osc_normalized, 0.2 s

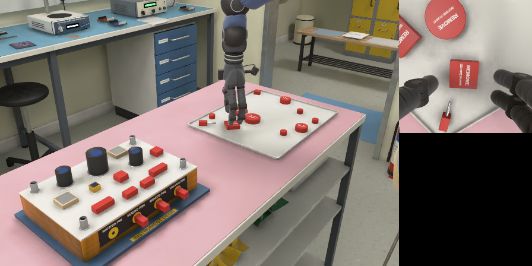R 763 -426 58, -1 0 -100, -74 67 1, 71, tips 0 -48 177, 15 46 178, -15 46 178. Base. Camera 108 608 616, 54 -70 -46, -79 -61 0

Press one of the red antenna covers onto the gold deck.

[0.004, -0.002, -0.012, 0.000, 0.000, 0.000, 0.12, 0.000, 0.025, -0.001, 0.000, -0.024, 0.000, 0.000, -0.024, 0.000, 0.000, 0.000, 0.000]
